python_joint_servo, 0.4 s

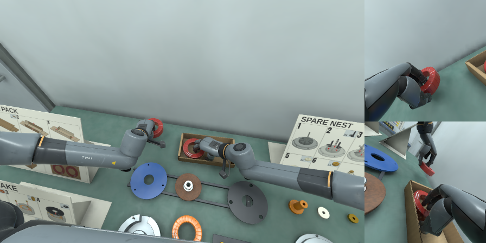R joints 37 53 -86 94 -28 -6 84, 480 -44 33, 15 20 -97, 56 79 25, 40, tips 17 16 124, 26 72 125, 6 72 125, -13 40 66. L joints 46 66 -94 115 -6 -60 113, 520 193 89, 18 3 -98, -98 -12 -18, 18, tips 17 -33 123, 25 -67 125, 6 -69 125, -14 -43 56. Torso joints 820. Base. Head 6 52. Camera 126 9 717, 61 6 -79, 10 -99 0
right.servo_j([0.643, 0.929, -1.496, 1.645, -0.493, -0.105, 1.462])
right.gripper.move(0.040)
right.move_thumb(0.017, 0.016, 0.124)
right.move_index(0.026, 0.072, 0.125)
right.move_middle(0.006, 0.072, 0.125)
right.move_ring(-0.013, 0.040, 0.066)
left.servo_j([0.804, 1.153, -1.648, 2.001, -0.103, -1.045, 1.967])
left.gripper.move(0.018)
left.move_thumb(0.017, -0.033, 0.123)
left.move_index(0.025, -0.067, 0.125)
left.move_middle(0.006, -0.069, 0.125)
left.move_ring(-0.014, -0.043, 0.056)
torso.move(0.820)
base.move(0.000, 0.000, 0.000)
head.move(0.103, 0.909)

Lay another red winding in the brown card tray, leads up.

right.servo_j([0.647, 1.128, -1.466, 1.837, -0.478, -0.125, 1.501])
right.gripper.move(0.034)
right.move_thumb(0.017, 0.021, 0.124)
left.servo_j([0.849, 1.080, -1.695, 1.992, -0.199, -0.906, 1.868])
left.gripper.move(0.003)
left.move_thumb(0.020, -0.056, 0.115)
left.move_index(0.024, -0.052, 0.120)
left.move_middle(0.006, -0.055, 0.119)
left.move_ring(-0.013, -0.043, 0.056)
head.move(0.101, 0.906)
